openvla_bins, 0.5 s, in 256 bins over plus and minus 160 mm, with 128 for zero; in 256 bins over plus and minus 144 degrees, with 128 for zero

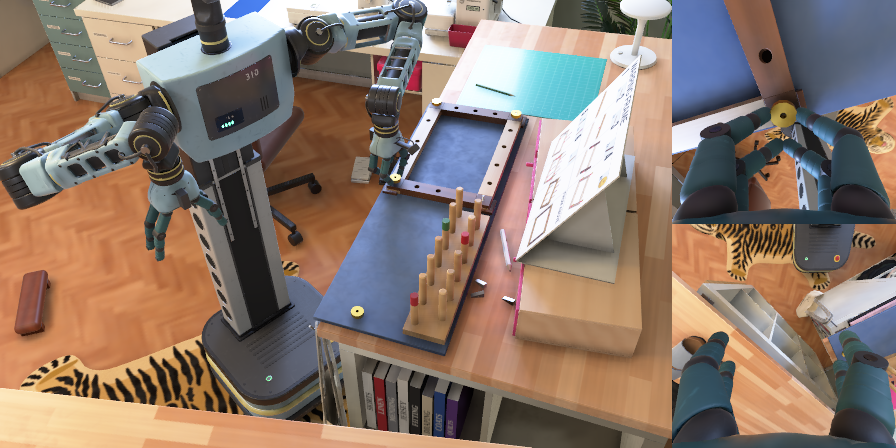R -276 14 1235, 9 72 69, 78 -47 40, 112, tips 19 -66 131, 19 66 131, -19 66 131, -19 -66 131. L 133 -125 1689, 10 72 69, -65 57 -51, 21, tips 18 18 131, 19 -20 131, -19 -7 127, -19 5 127. Base. Camera 2049, -9 -72 -69

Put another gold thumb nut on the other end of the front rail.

128 128 128 128 128 128 255 128 128 128 128 128 128 128 128 128 128 128 128 144 126 129 133 169 167 15 128 128 128 128 128 128 128 128 128 128 128 128 128 128 128
